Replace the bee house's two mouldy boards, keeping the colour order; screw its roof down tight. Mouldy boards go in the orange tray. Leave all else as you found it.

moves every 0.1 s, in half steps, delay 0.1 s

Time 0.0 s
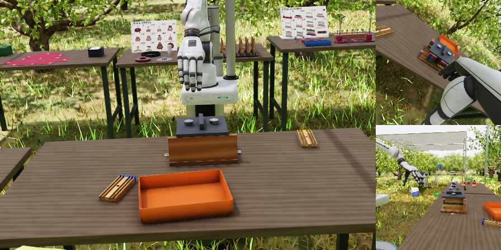C520 R506626714500600500494500400136t521485675i530648677m506649678r482650673l460647646e514527844

hold
R500498500
Ri501500500m501500500r500485502l500497502
Ri503500500m502500500r501441491l502469509
Rm503500500r502416458l509424494
Ri503501500r503427424l511413455
Rr501465432l506443432
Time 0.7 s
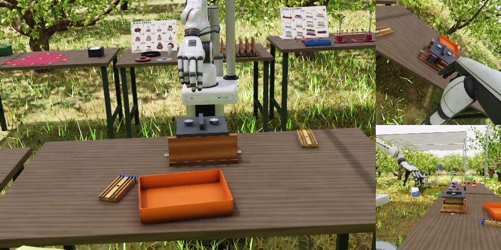C520 R506626714500600500494500400136t521485675i532648677m508649678r483591662l463612655e514527844

Rr501493463l502483450
Rl501500480
Rr501501498l501502494
B504500500
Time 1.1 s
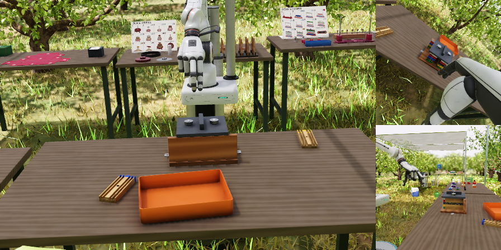C520 R506626714500600500494500400136t521484675i534648677m509649678r485557595l469554590e514527844

Rl500501496 B515498501
B530496503
B542495504
B551494505
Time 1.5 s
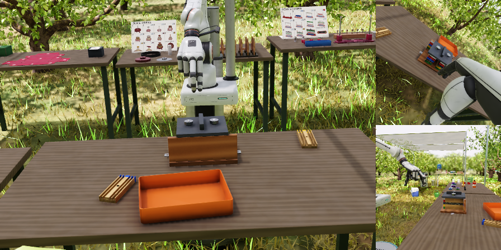C520 R506625711500600500495500400136t521484675i534648677m509649678r486557594l470555586e513527838

B557494505
B558494505
B554494505
B546494505
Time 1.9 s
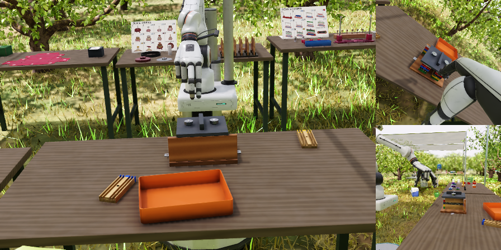C520 R504626684500600500496500400136t521484675i534648677m509649678r486557594l469555585e509527814

B535496503
R499498506 B522498502
B508499501
B501500500
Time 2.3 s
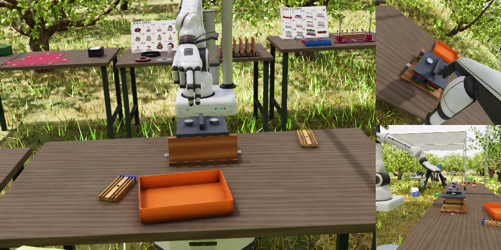C520 R502626667500600501497501400136t521484675i534648677m509649678r486557594l469555585e507527798

B500500500
B502500500
B504499500
B505499500
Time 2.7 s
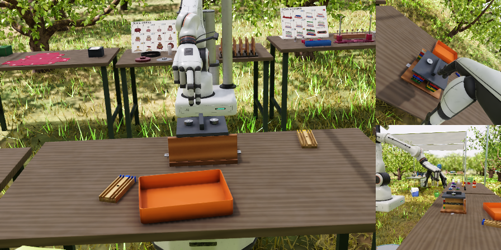C520 R503626668500600500497500400136t521484675i534648677m509649678r486557594l469555585e506527797

B505499501
B506500501
B507500501
B507499501
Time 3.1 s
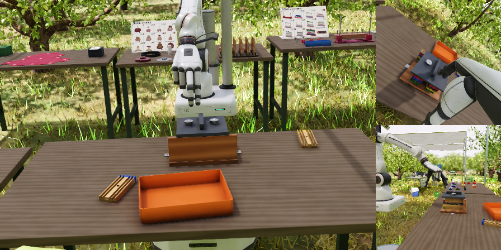C520 R502626665500600500498500400136t521484675i534648677m509649678r486557594l469555585e506527795

B508499501
B509499500
B509499500
B509499501
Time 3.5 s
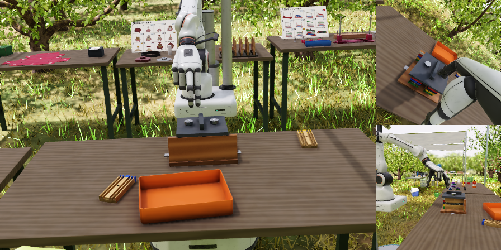C520 R502626661500600500498500400136t521484675i534648677m509649678r486557594l469555585e506527792

B510499501
B510499501
B510498501
B510498501
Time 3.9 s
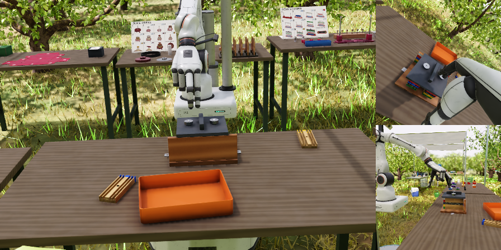C520 R502626657500600500498500400136t521484675i534648677m509649678r486557594l469555585e505527787

B511499501
B511499501
B510499501
B510499501
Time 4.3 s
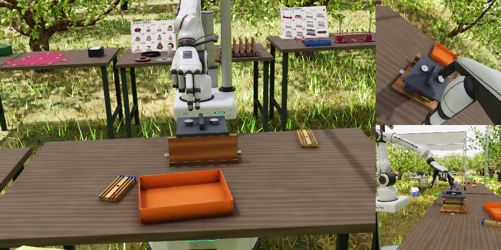C520 R502626652500600500498500400136t521484675i534648677m509649678r486557594l469555585e504527783

B510499501
B510499501
B509499501
B508499501
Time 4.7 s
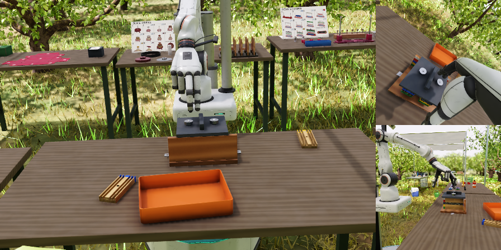C520 R501626649500600500499500400136t521484675i534648677m509649678r486557594l469555585e504527778

B508499501
B508499500
B507499500
B506499501
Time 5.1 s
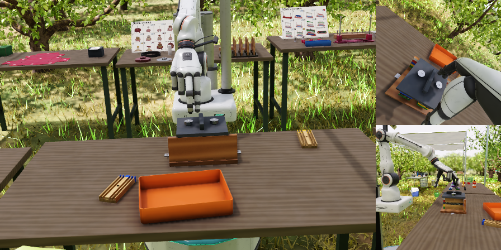C520 R501626645500600500499500400136t521484675i534648677m509649678r486557594l469555585e503527775

B505499501
B505499500
B504500500
B503500500
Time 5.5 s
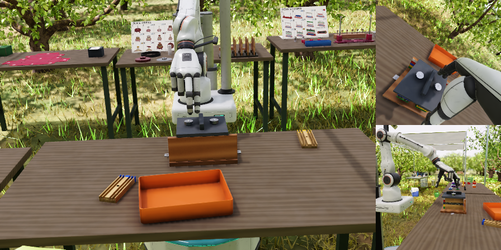C520 R501626642500600500499500400136t521484675i534648677m509649678r486557594l469555585e503527772

hold
B501500500
hold
hold
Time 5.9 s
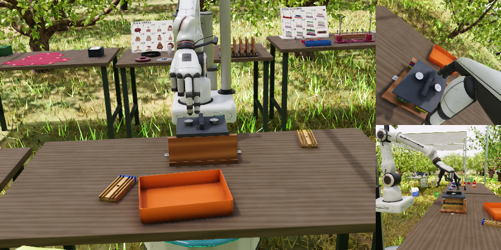C520 R501626641500600500499500400136t521484675i534648677m509649678r486557594l469555585e503527771

hold
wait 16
B501499500
B503498500
hold
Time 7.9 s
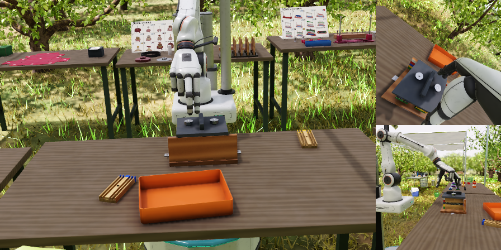C520 R501626641500600500499500400136t521484675i534648677m509649678r486557594l469555585e503527771

hold
hold
hold
hold
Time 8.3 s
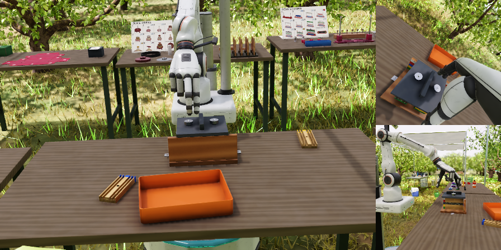C520 R501626640500600500499500400136t521484675i534648677m509649678r486557594l469555585e502527771

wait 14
B500492500
B499477500
B499461500
B499454500
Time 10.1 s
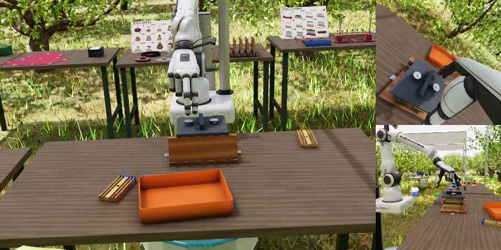C520 R497626640499600500499500400136t521484675i534648677m509649678r486557594l469555585e498527771

B499457500
B499468500
B499484500
B500497500
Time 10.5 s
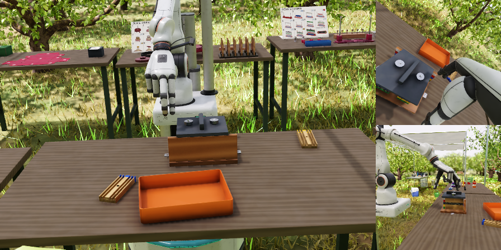C520 R479626641500600500499500400136t521484675i534648677m509649678r486557594l469555585e480527771

B502502500
B504502500
B505500500
B506499500
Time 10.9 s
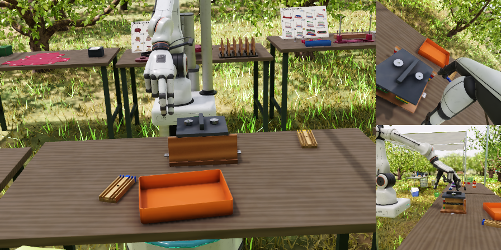C520 R478626641500600500499500400136t521484675i534648677m509649678r486557594l469555585e480527771

B507499500
B509500500
B509500500
B510500500
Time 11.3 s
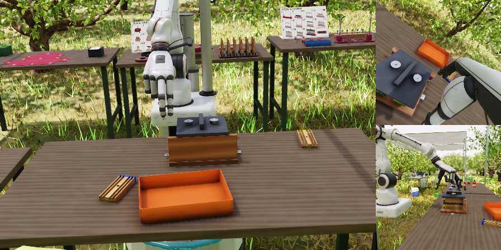C520 R478626637500600500499500400136t521484675i534648677m509649678r486557594l469555585e479527768

B510500500
B510500500
B510500500
B509500500
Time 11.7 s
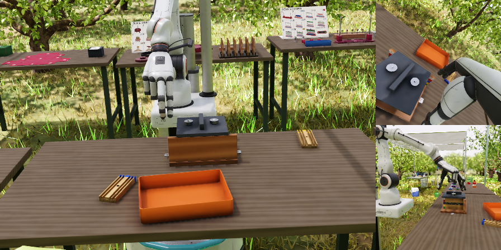C520 R478626633500600500499500400136t521484675i534648677m509649678r486557594l469555585e479527763

B509500500
B508500500
B507500500
B505500500
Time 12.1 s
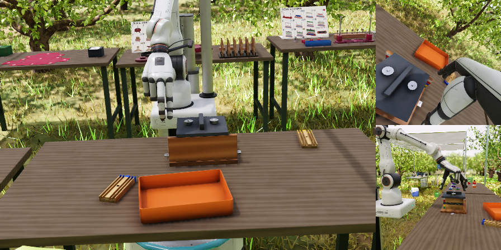C520 R477626629500600500499500400136t521484675i534648677m509649678r486557594l469555585e479527759

B504500501
B503500501
hold
hold
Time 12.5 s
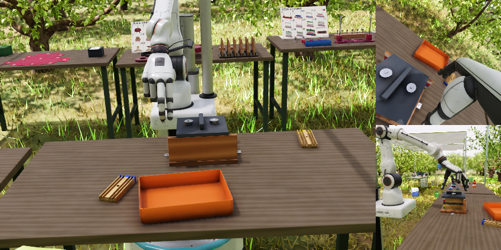C520 R478626627500600500499500400136t521484675i534648677m509649678r486557594l469555585e479527757

hold
hold
hold
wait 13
R508494501500498500500
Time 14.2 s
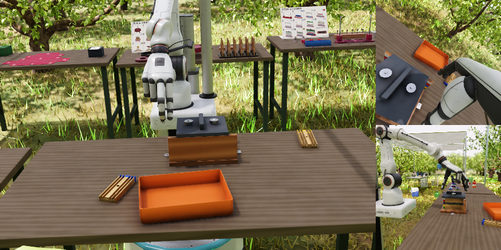C520 R478626627500600500499500400136t521484675i534648677m509649678r486557594l469555585e479527757

R522490502500496500500t500503501i500497501m500497500
R546492502498492500500t500508502i500491501m500492500
R567498502500488500500t500511501i500488500m500488500
R585502503500484500500t500511501i500490500m500488500
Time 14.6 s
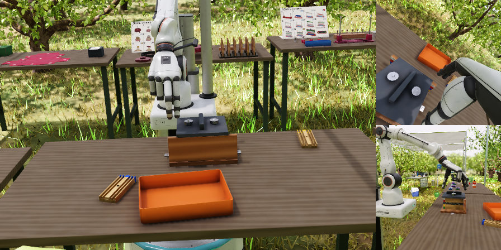C520 R485625627500600500504500400132t522489677i534641679m509644678r486557594l469555585e479527758

R593506503500482500500t500510499i500491499m500488500
R595510505500482498500t500510500i500488500m500488500
R593514505500484498500t500511500i500489500m500488500
R583518503500486498500t500512500i500488500m500488500
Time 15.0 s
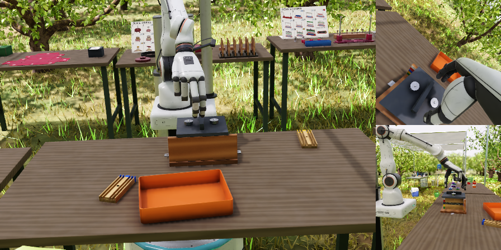C520 R503626628499600500515500401107t522502677i534629678m509630678r486557594l469555585e477527756

R565518502499488496500t500511500i500488500m500488500
R540516501499490496500t500510500i500488500m500488500
R518512503t500510500i500488500m500488500
R506516503t500510500i500488500m500488500
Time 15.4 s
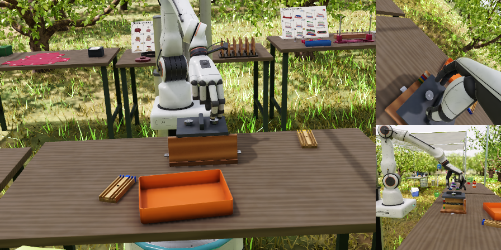C520 R518630628499600500525500403075t522516677i534612678m509613678r486557594l469555585e477527751

R500518500500500498500t500510500i500490500m500489500
Rt500510500i500495500m500495500
R498502502t500499500i500499500m500499500r500500499
Rt500508499i499494499m500495499r500500498l501500498
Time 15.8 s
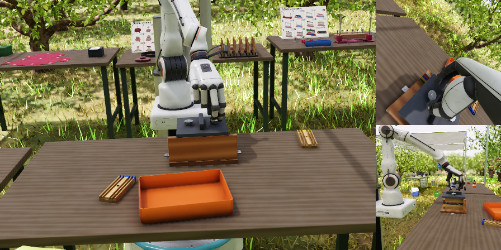C520 R518633628500600500525500403052t522528677i534601678m509602678r486557594l469555585e477526749

Rt500501500i500499500m500498500r500500499l501500500
Rt500505500
Rt500508499i500498500m500497499l500501500
R498498500t500502500i500501500m500501500r500500501l500501500
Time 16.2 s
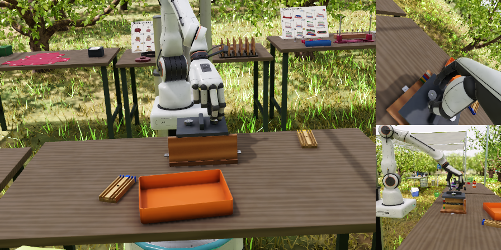C520 R518633628500600500525500403047t522531677i534600678m509600678r486557593l470555585e477527749

Rl501500500
R498498502l500499500
hold
hold
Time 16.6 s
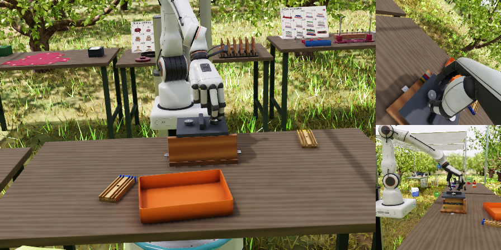C520 R518633628500600500525500403046t522533677i533600678m509600678r486557594l470555585e477527749

hold
R498500500
R498504500
R500508500
R500510502
R498510502
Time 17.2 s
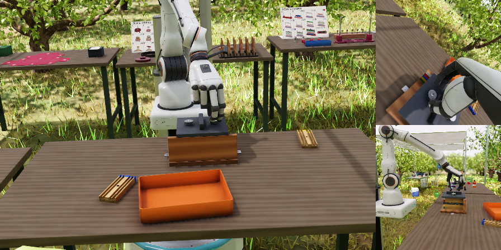C520 R518634628500600500525500403046t521533677i533600678m509600678r486557594l469555584e477526749

R498510500
R498510500
R500510502
R500508502
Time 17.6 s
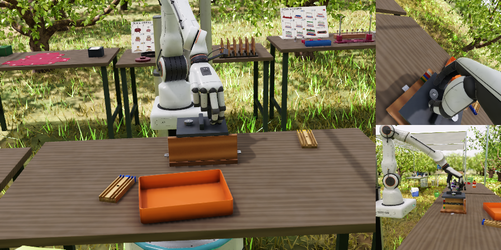C520 R518636628500600500525500403046t521533677i533600678m509600678r486557594l469555584e478526748

R498508502
R498510502
R498510502
R498498502
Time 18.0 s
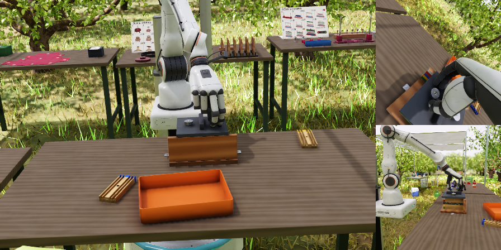C520 R518638628500600500525500403047t521533677i533600678m509600678r486557594l469555584e478526747

hold
hold
hold
hold
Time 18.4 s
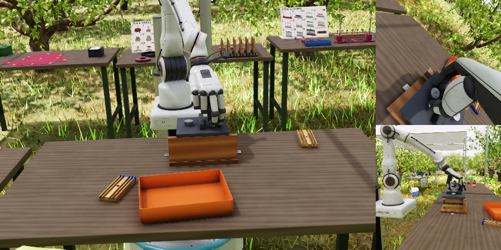C520 R518638628500600500525500403046t521533677i533600678m509600678r486557594l469555584e478526747

hold
R503498482
R506496469
R495498471
R484496477
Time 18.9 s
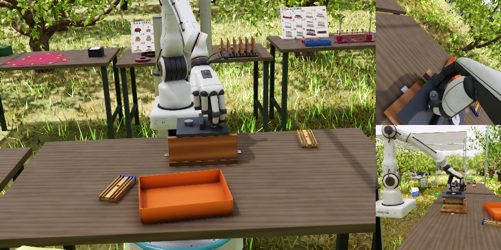C520 R519638625500600501525501403051t521528677i533600678m509600678r486557594l469555584e479526744

R484498475t499510499
R491498470t499512499
R501498470t501514498
R511498474t503513498
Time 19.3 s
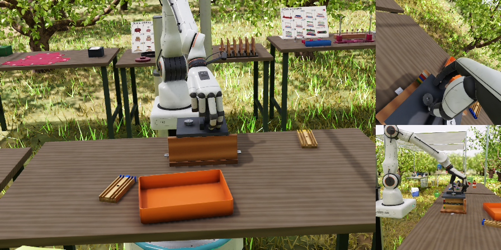C520 R516638620500600501525501403052t518527677i533600678m509600678r486557594l469555584e480527739

R521498484t504509499
R526498492t504505500
R526498503t503499501
R523498510t502497501
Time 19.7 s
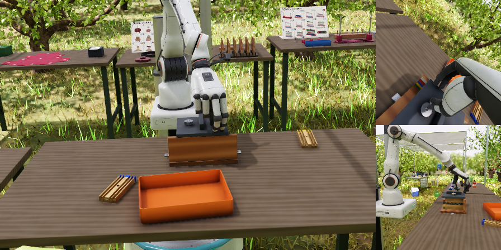C520 R520638615500600501525501403039t521540675i533600678m509600678r486557594l469555584e481527735

R517498519t501494501
R511498526t501493501
R501500531t500490501
R490502531t500487502
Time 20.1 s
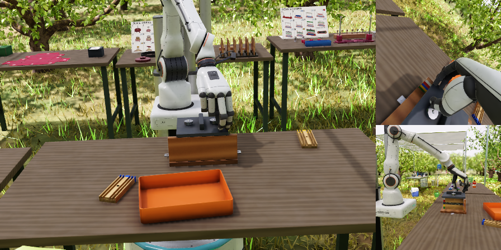C520 R524637618500600500525500403036t523543675i533600678m509600678r486557594l469555584e481527737

R481502529t497482503
R471502523t493479503
R463502512t488477503
R461504501t484476503
